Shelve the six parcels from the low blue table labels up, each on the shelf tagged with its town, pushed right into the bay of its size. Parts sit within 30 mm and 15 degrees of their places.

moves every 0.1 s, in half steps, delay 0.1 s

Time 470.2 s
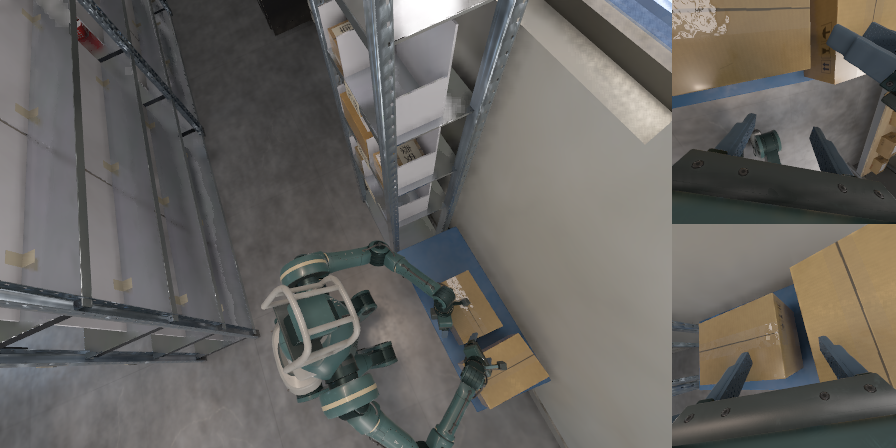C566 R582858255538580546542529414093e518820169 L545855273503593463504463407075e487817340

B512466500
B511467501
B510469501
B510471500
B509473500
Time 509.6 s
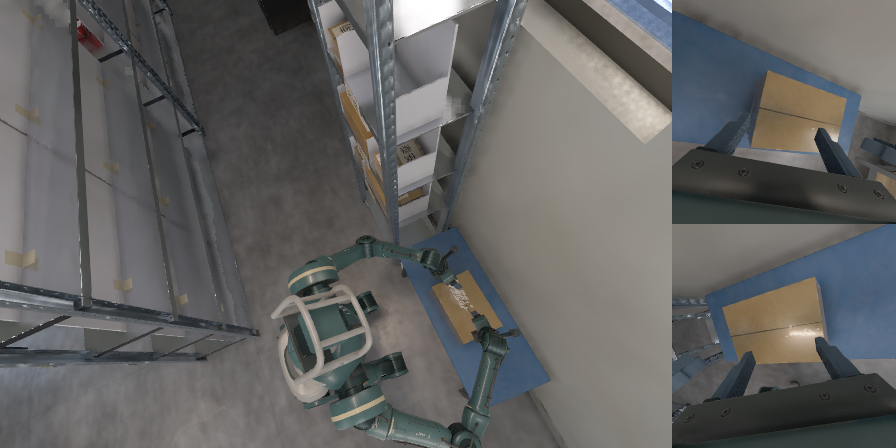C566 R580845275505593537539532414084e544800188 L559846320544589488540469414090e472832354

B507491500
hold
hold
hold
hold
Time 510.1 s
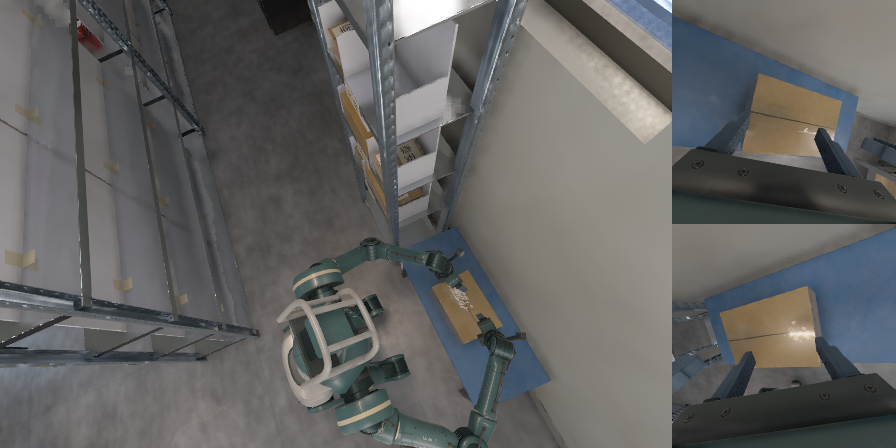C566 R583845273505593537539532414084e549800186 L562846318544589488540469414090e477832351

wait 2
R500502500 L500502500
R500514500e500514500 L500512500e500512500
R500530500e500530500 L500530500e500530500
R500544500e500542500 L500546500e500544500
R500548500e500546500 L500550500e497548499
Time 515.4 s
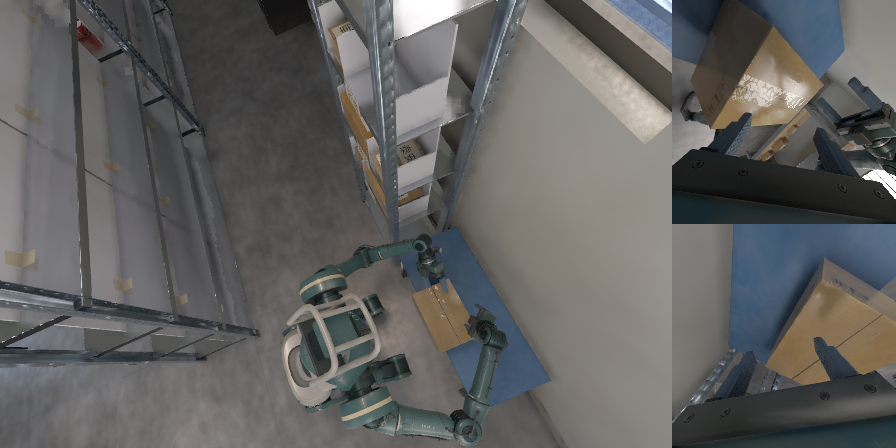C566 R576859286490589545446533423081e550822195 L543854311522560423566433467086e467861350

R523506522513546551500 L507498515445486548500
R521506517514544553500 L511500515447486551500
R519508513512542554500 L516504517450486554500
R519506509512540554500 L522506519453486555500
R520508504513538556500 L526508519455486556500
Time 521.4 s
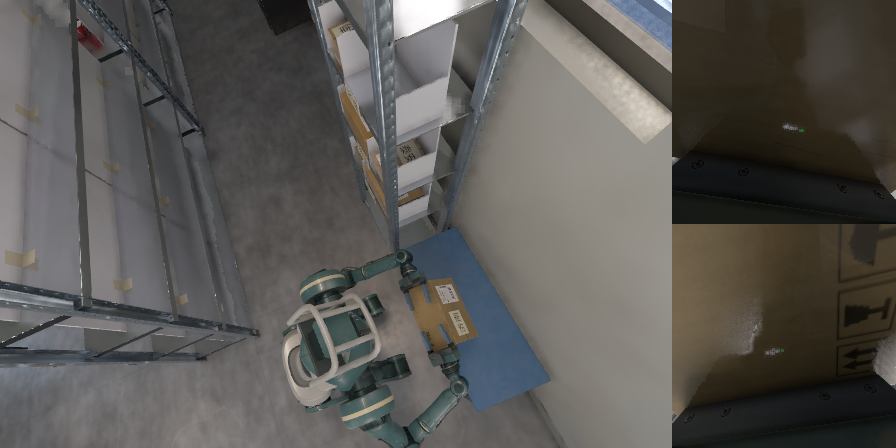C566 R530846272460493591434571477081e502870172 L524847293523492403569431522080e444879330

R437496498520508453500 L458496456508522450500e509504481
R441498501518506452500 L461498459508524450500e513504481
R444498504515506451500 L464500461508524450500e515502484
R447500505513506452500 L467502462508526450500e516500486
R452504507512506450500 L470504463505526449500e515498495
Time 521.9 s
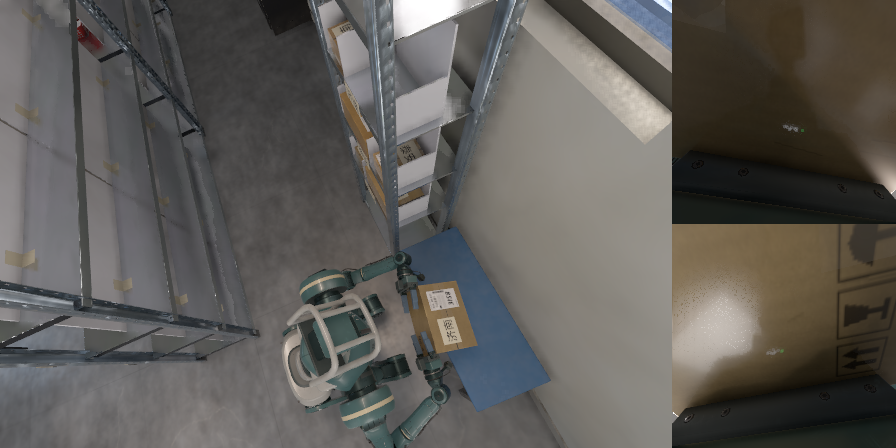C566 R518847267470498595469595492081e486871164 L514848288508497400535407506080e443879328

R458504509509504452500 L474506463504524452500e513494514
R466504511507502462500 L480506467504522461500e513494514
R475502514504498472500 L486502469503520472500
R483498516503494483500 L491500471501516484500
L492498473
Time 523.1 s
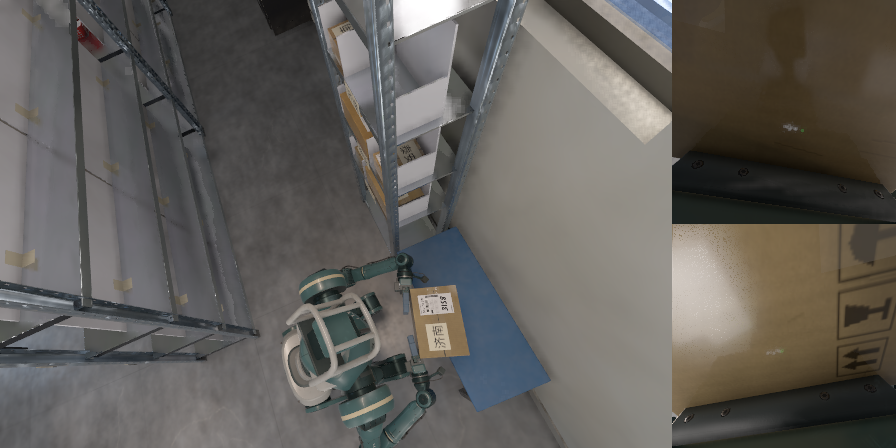C566 R511849266479501598501600499081e470869162 L509849287497500400503400500080e443878332

B489518500
B487522499
B484525499
B482528499
B481531500
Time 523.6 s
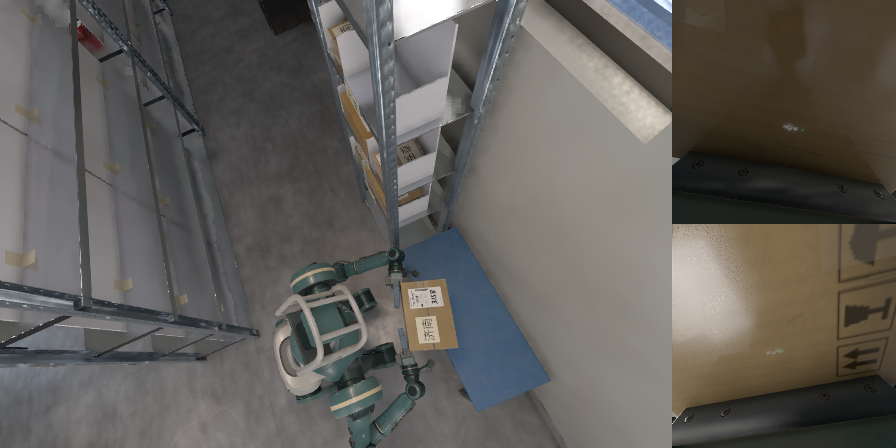C566 R501849273479501598501600499081e460869169 L499849294497500400503400500080e433878339

B480533500
B478535499
B477537499
B476538499
B476538500
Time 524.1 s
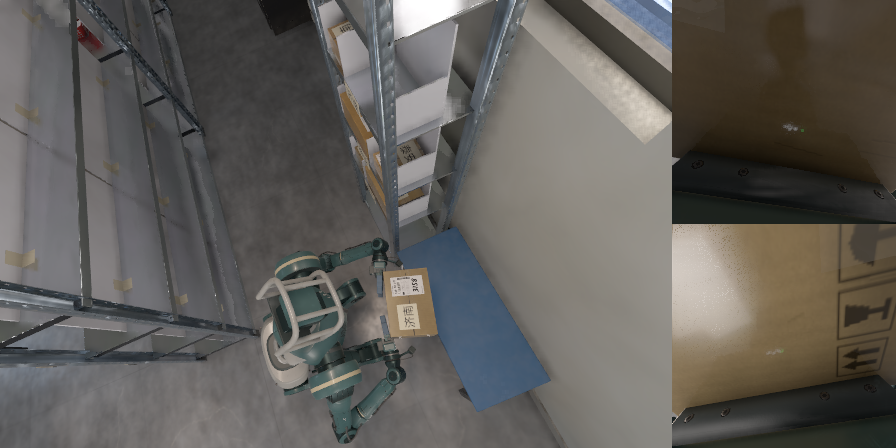C566 R484849285479501598501600499081e442869182 L482849306496500400503400500080e416878351

B476538500
B477538499
B477537499
B478536499
B478534500
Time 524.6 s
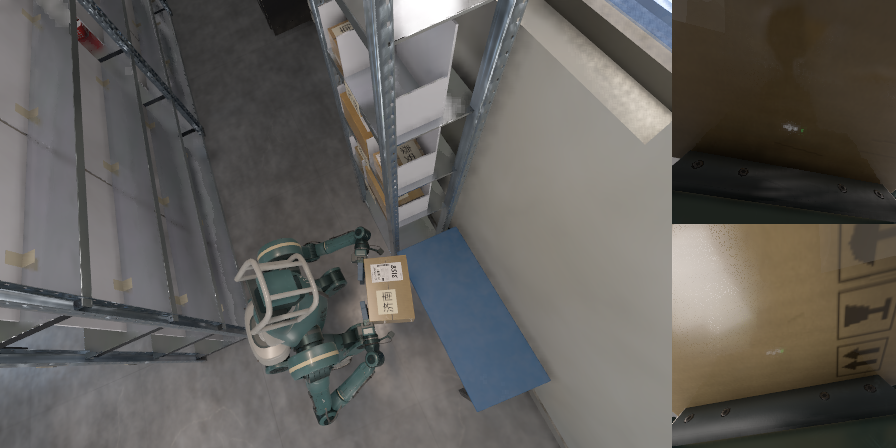C566 R464849299480501598501600499081e422869196 L462849321496500400503400500080e396878366

B480532499
B481530499
B483527500
B485524500
B488520500
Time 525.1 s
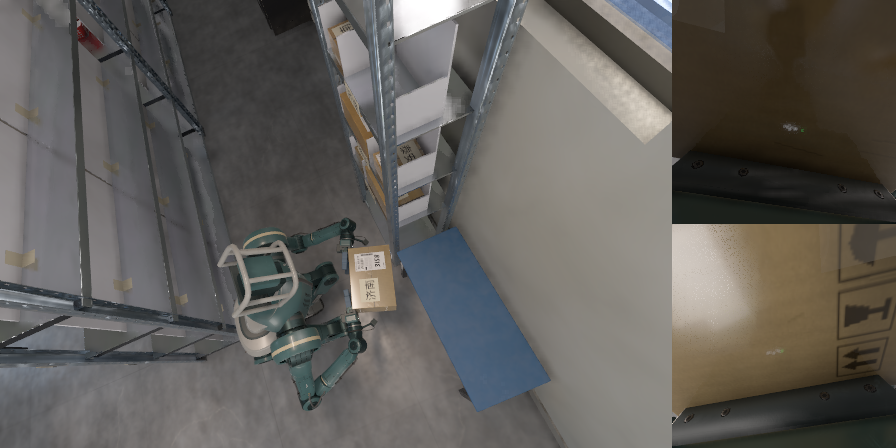C566 R448849311480501598501600499081e406869208 L446849332496500400503400500080e380878377

B490516499
B492512500
B495509500
hold
B500501500
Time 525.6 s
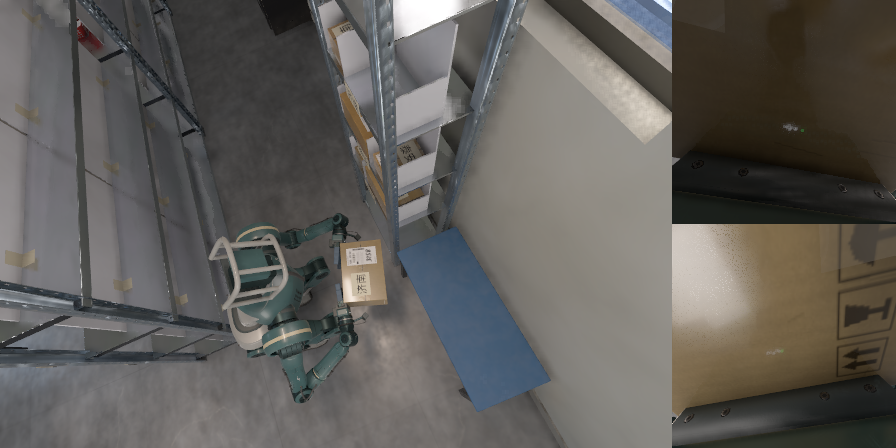C566 R440849317480501598501600499081e398869213 L438849338496500400503400500080e372878383

B500501500
B501503500
B502505500
B502506500
B503508500
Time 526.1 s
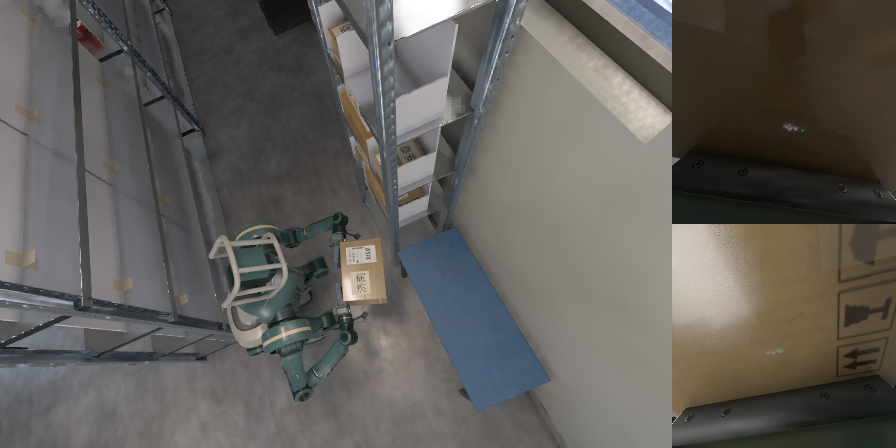C566 R440849318480501598501600499081e398869215 L438849339496500400503400500080e372878385

B503509500
B503509500
B503509500
B504509500
B504509500
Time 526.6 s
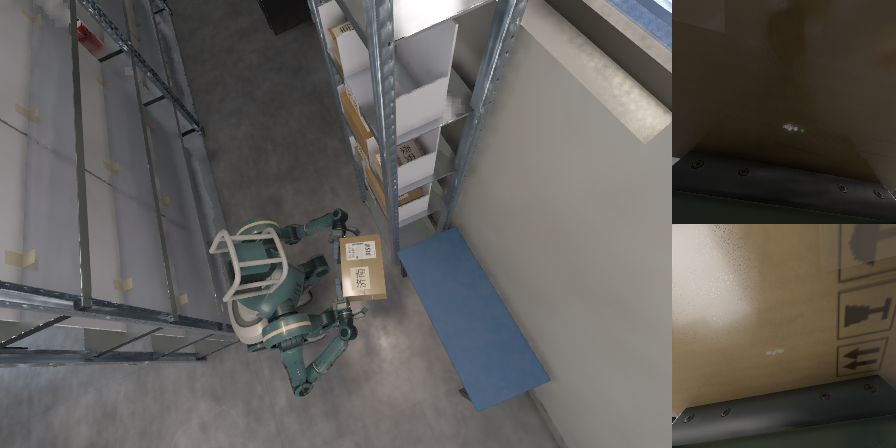C566 R440849323480501598501600499081e398869219 L438849344496500400503400500080e372878389

B504509500
B504509500
B503508500
B502507500
B502505500
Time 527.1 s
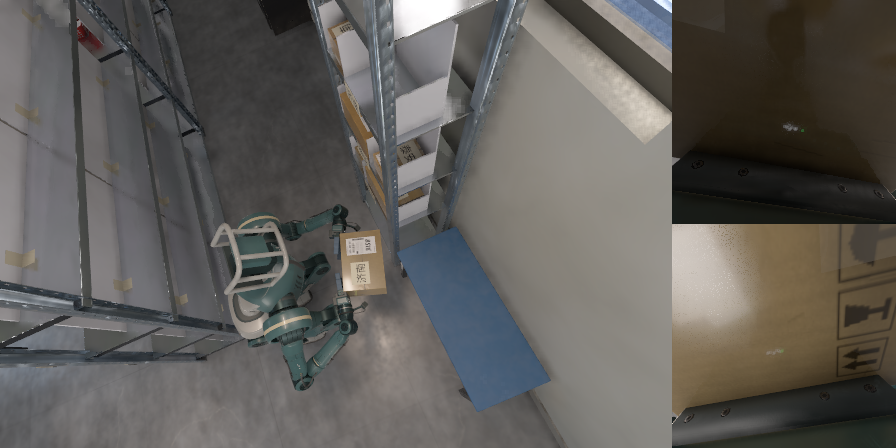C566 R440849328480501598501600499081e398869225 L438849349496500400503400500080e372878395

B502504500
hold
B501501500
B501501500
B501502500
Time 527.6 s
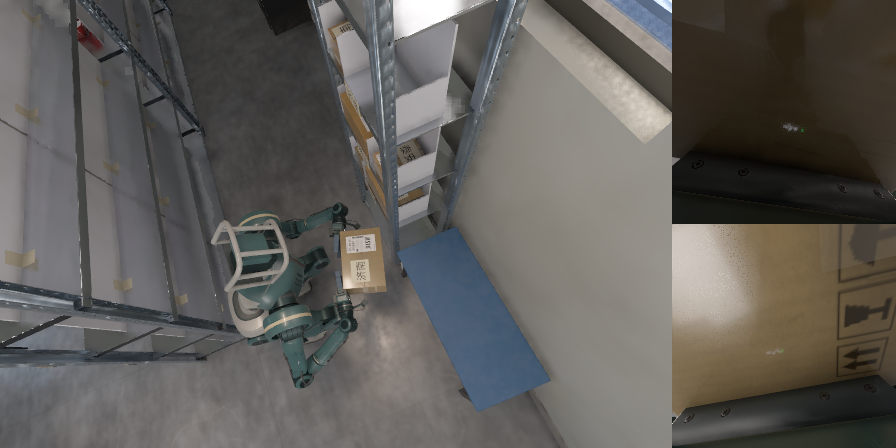C566 R440849330480501598501600499081e398869227 L438849351496500400503400500080e372878397

B501504500
B502506500
B503507500
B503508500
B503508500
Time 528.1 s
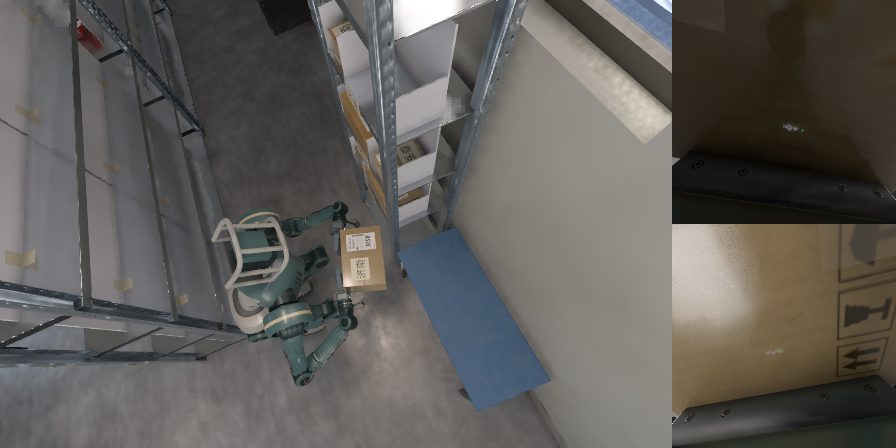C566 R440849333480501598501600499081e398869229 L438849354496500400503400500080e372878399

B503509500
B504509500
B504510500
B504509500
B503508500
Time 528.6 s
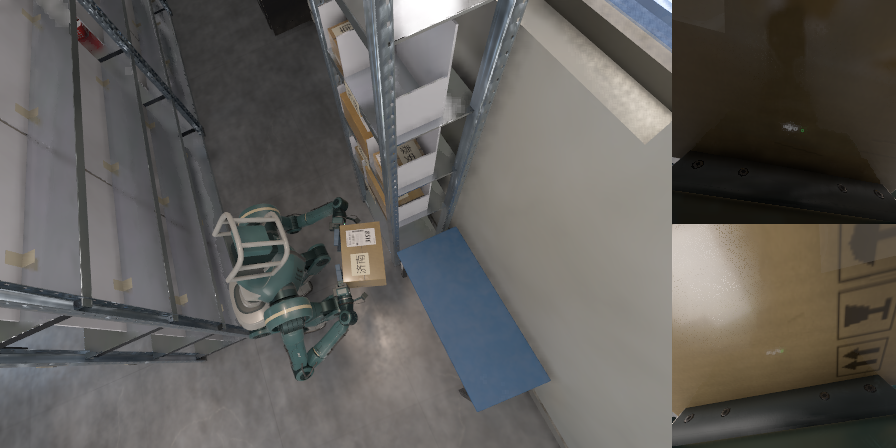C566 R440849338480501598501600499081e398869234 L438849359496500400503400500080e372878404

B503507500
B503507500
B502506500
B501504500
hold
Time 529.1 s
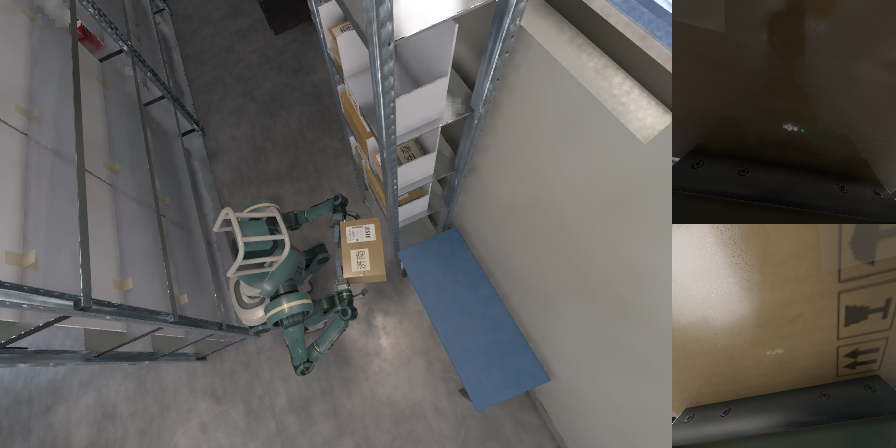C566 R440849342480501598501600499081e398869239 L438849363496500400503400500080e372878409

hold
hold
R489494518 L494496472
R489488518e522498510 L495488474e514490491
R489476518e523486511 L493476475e512478492
R490466520e523476511 L493466475e512468492
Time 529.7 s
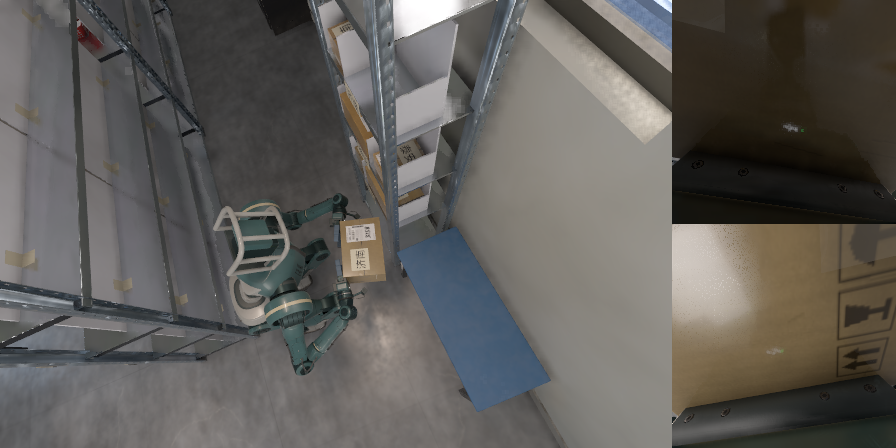C566 R440848342480501598501600499081e398869239 L438849364496500400503400500080e372878409

R491456519e523470511 L492456473e512462492
R491446518e527466510 L494448472e515456493
R489444518e527466510 L494446472e517456494
R490448520e527466510 L493448475e516458492
R490452520e525466511 L493452475e514458491
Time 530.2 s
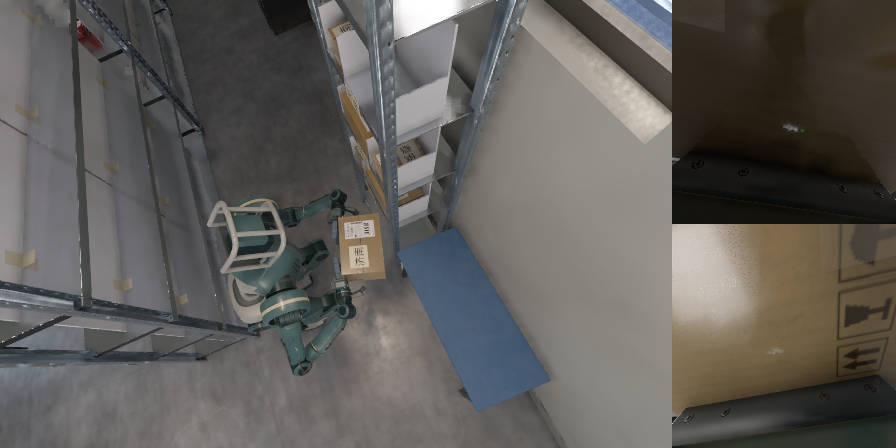C566 R439836342480501598501600499081e398858239 L438837364496500400503400500080e373867409

R489454518e523466511 L492454473e512458492
R489454518e523466511 L494456472e513458494
R491456518e523466511 L495458474e512458492
R491456518e523466511 L493456475e514458491
R489454518e523466511 L493456475e514458491
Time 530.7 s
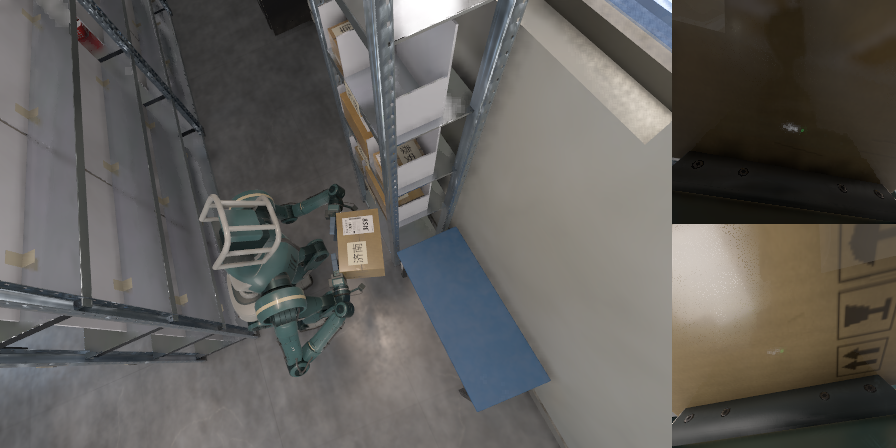C566 R440825342480501598501600499081e398847239 L438825364496500400503400500080e373856409

R490454520e523466511 L493454475e512458492
R490454520e523466511 L495456474e512456492
R491452518e523466511 L494454472e512456492
R489452518e525466511 L492454473e514456491
R489454518e525466511 L492454473e512458492
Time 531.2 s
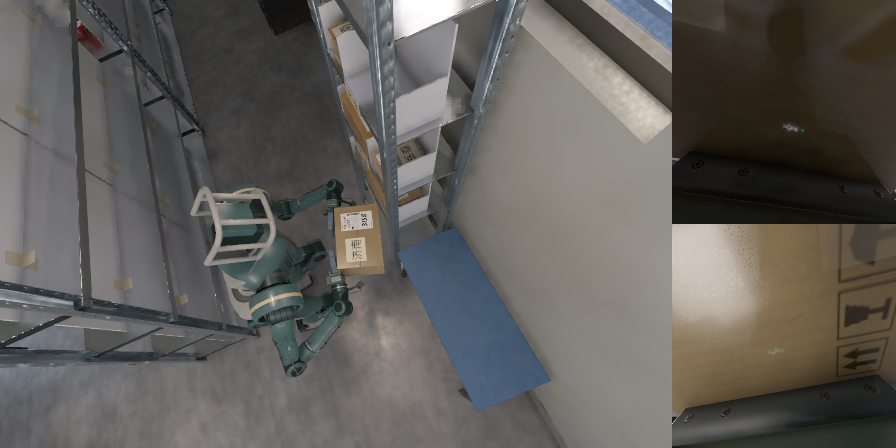C566 R440813342480501598501600499081e398835239 L438814364496500400503400500080e373844409

R489456518e523466511 L493456475e512458492
R489454518e523466511 L495456474e514458491
R490458520e521466512 L495460474e512458492
R491466519e517466512 L493468475e508458490
R489478518e517480512 L492478473e508472490
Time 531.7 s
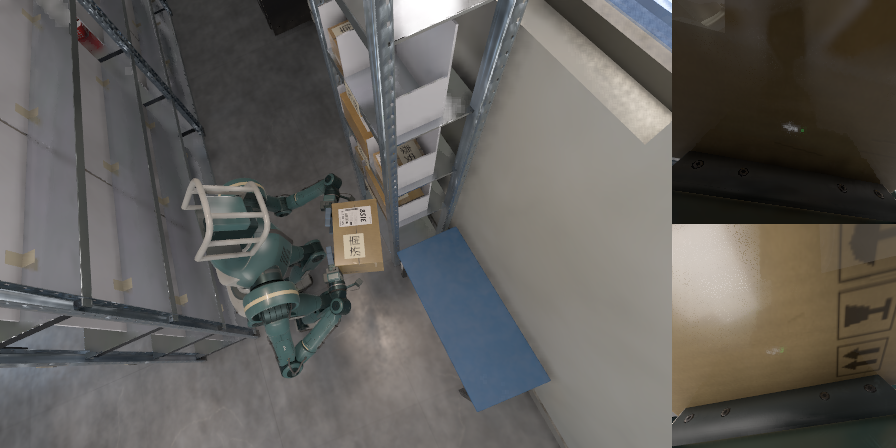C566 R440802342480501598501600499081e398824239 L438802364496500400503400500080e373833409

R489490518
hold
hold
hold
R492480526500484496500 L492482482500504496500
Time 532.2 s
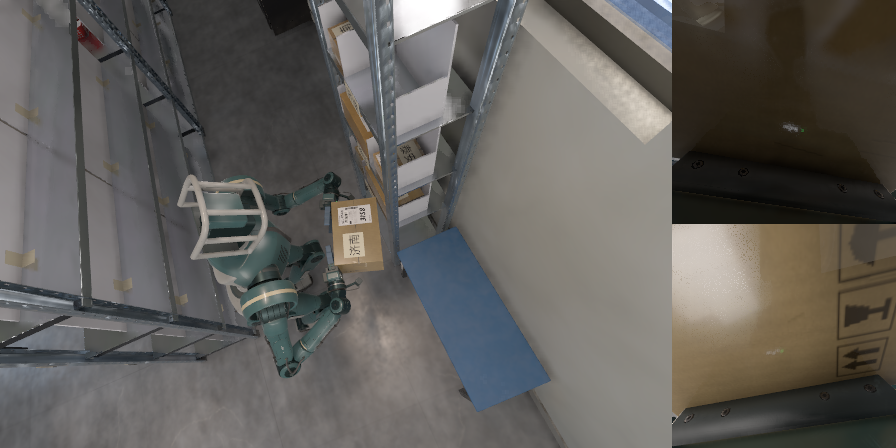C566 R440800342480501598501600499081e398820239 L438800364496500400503400500080e372829409

R495462537500476496500 L491462491500496496500
R500436553501466497500 L491436504501486497500
R503412565501456497500 L489414514501476497500
R500394572500456496500 L488398521500476496500
R492388574500460496500 L488390526500482496500e529484530
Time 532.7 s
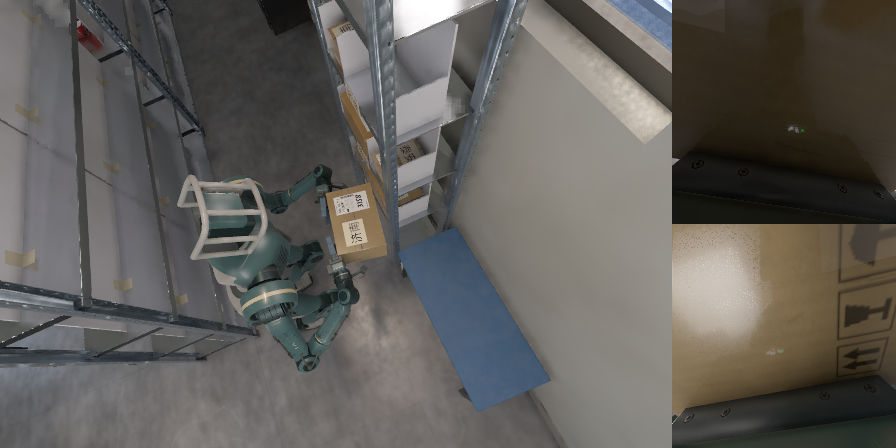C566 R442788349464501593501600499081e419822246 L437788370513500401503400500080e368829412

R478384572501472497500 L486384526501492497500e555472543
R468380570501482497500 L481382526501502497500e571460558
R461378569 L479380525e577448566
R459380569 L477380526e578436568
R459380568 L477382526503510497500e575424567
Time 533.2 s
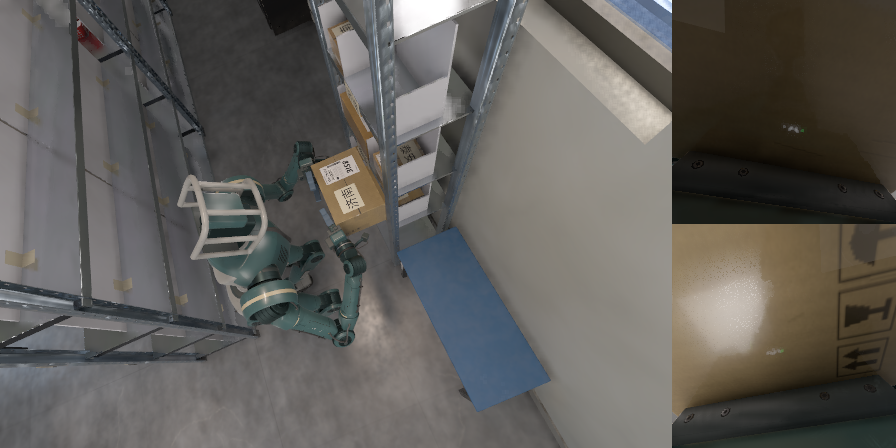C566 R442758364451502587501600499081e452813268 L433759384528500404503400501080e378821426

R459382568e573416616 L477382526e571416562
R460380565 L479382525e566408558
R461380562501490497500 L481380522e562400553
R462378557 L483380515e557394546
R463376554 L484378512e553388537
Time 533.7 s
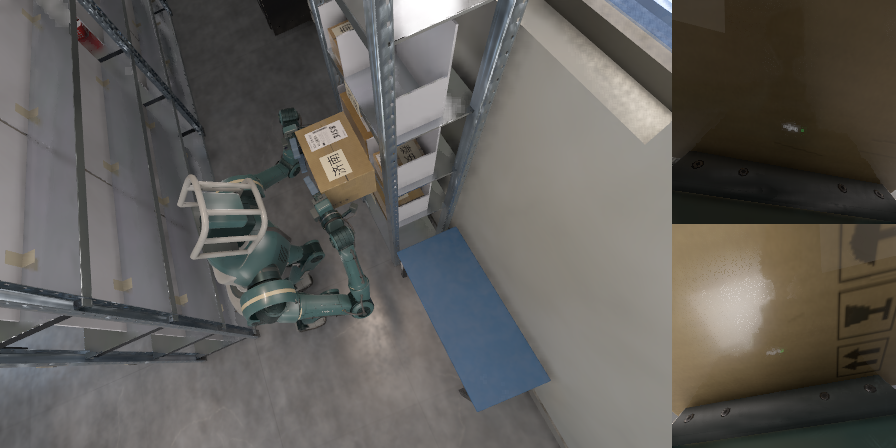C566 R436727377451501587501600499081e471791292 L428727397528500404502400501080e392798444

R465376554 L485376509
R466378551 L486378509
R465384549 L487384506
R466396546 L488394503
R470422540 L494420496
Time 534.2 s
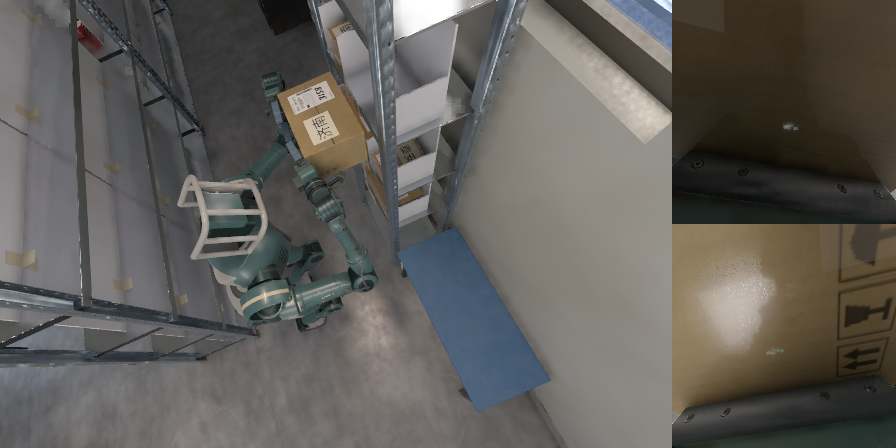C566 R432694386451501587501600500081e475760308 L424694406527500404502400501080e399768454

R475450531 L499450487
R479478525 L502476481
hold
hold
hold
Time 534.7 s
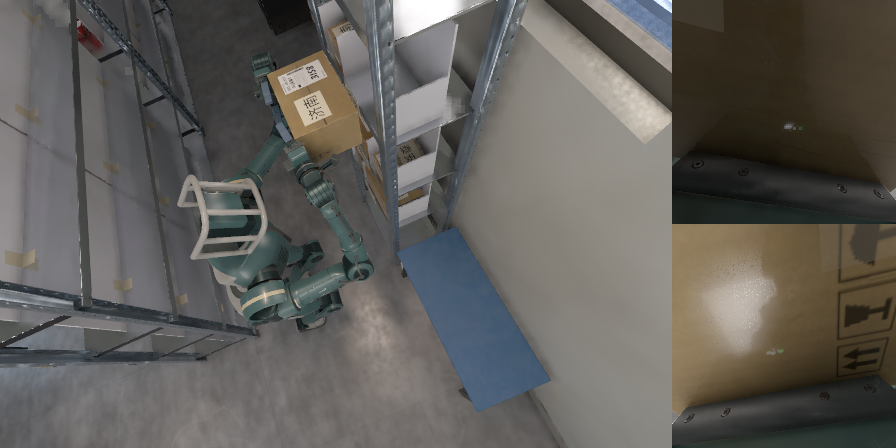C566 R431681389451500587501600500081e473748312 L422682410527500404502400501080e400756454

R498506523 L519506480
R514510531498490496500 L536510488
R539512541 L563512497
R556512549 L579510505504508498500
R566510553501490497500 L590508509
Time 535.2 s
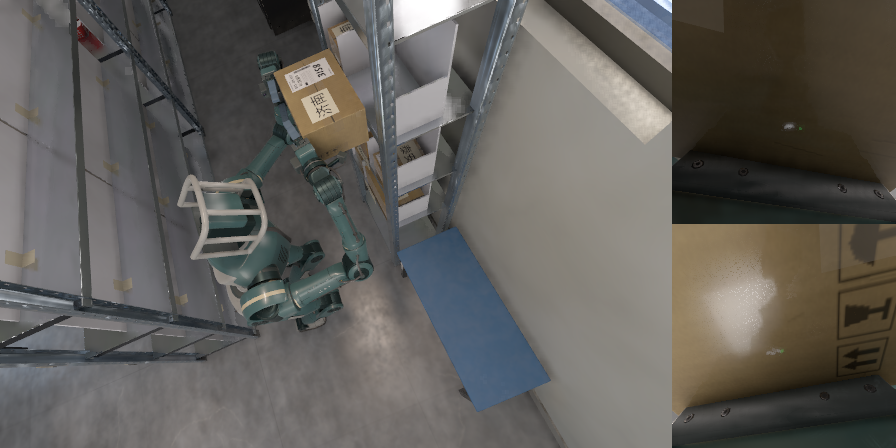C566 R437682392451501587501600500081e473750313 L428683413528499404502400501080e401756453

R567508555 L591506511
R562508553 L588506510503508497500
R554510550 L579508505
R536516540 L561514498
R516518530 L541518492
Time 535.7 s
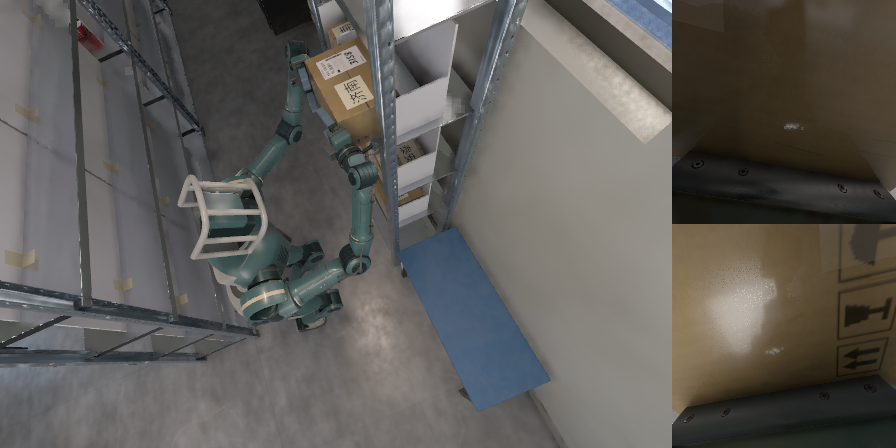C566 R460684401450500587501600500081e471747317 L450685422528499404502400501080e407750449

R501516513 L517514494
R497510497 L504510498504506498500
R503506497499504498500 L505504502502498499500
R511502499500514500500 L510502507500488500500
R513500499500514500500 L510500507500486500500
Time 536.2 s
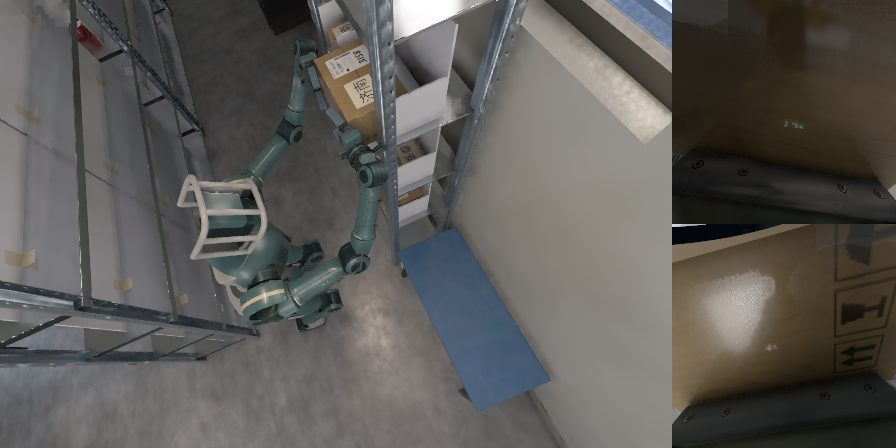C566 R464687402451501587503600500081e471748317 L455688425528500404501400500080e408749448

R511500499500512500500 L505500506500488500500
R505498502500512500500 L503498503500488500500
R505496506500516500500 L505496502500484500500
R507494510500526500500 L509494500500476500500
R508494512500534500500 L512494501500468500500
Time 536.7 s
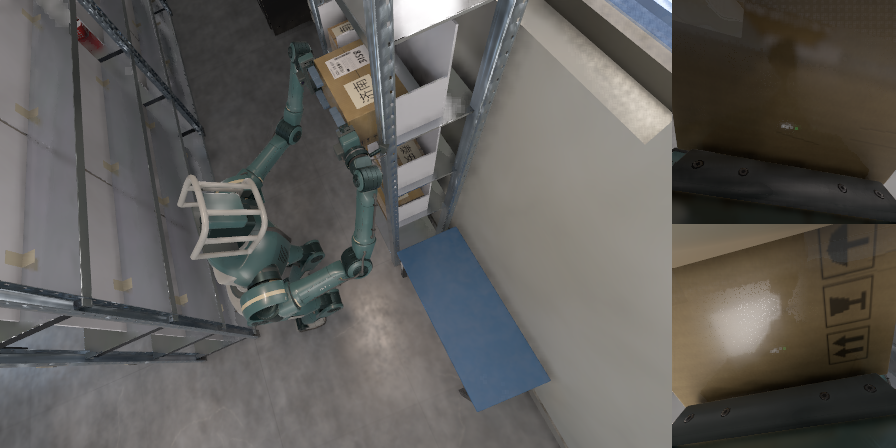C566 R467687403463501593503600500081e472750314 L457688426541500409501400500080e406752450

R510494513500536500500 L517494503500462500500
R516494515500538500500 L520496504500462500500
R523496516500538500500 L526498508500462500500
R527500516500538500500 L531500510500462500500
R532500516502538499500 L534500511500462500500
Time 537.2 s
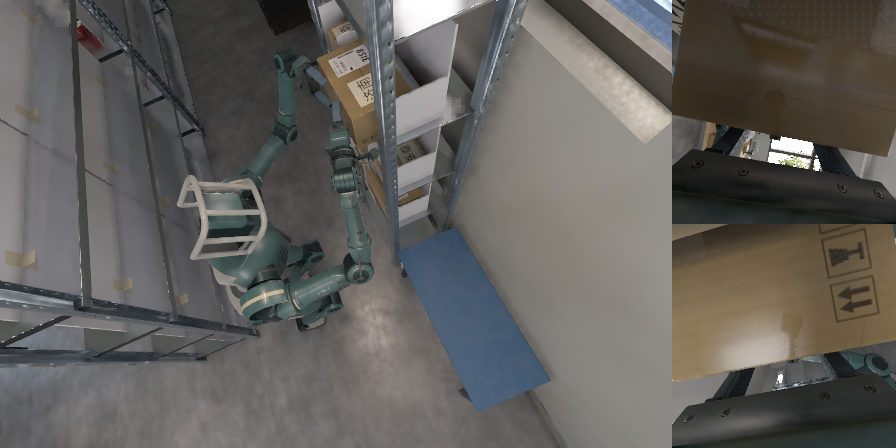C566 R470685407495501600502600499081e474747310 L462686427569501427501400500080e400756454

R532500516502538499500e498478496 L534502511500464500500
R532502516500538500500 L534500511500464500500
R532502516500536500500 L532500512500464500500
R532502516500534500500 L530500513500464500500
R530500513500532500500 L530500513498468501500
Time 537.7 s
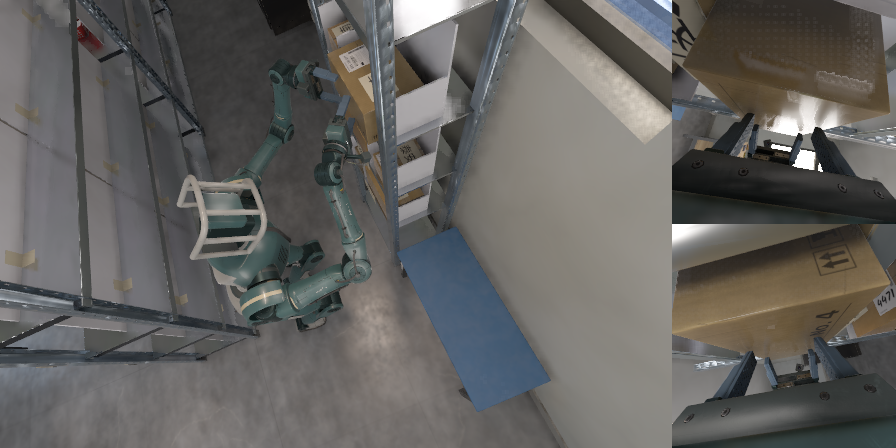C566 R477685411530500595502600500081e473741310 L470686429589501455501400500080e396756457

R527500512500526500500 L527500512498474501500
R525500511500520500500 L527502510500480500500
R519502509500514500500 L521502508500486500500
R514502507500508500500 L515502504500492500500
R509502505500504500500 L510502502
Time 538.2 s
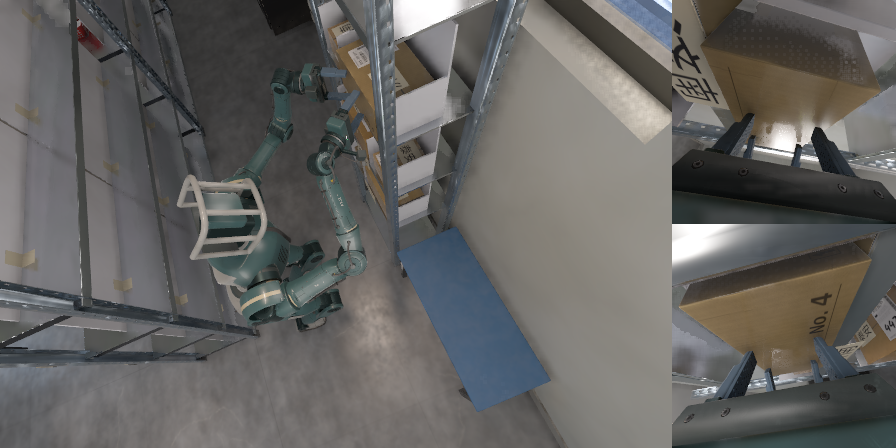C566 R484685413550499587502600500080e470738315 L476686432597500476501400501080e396755457

hold
hold
hold
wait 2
R493498494500502500500 L491498500500498500500
R484494485 L478494499
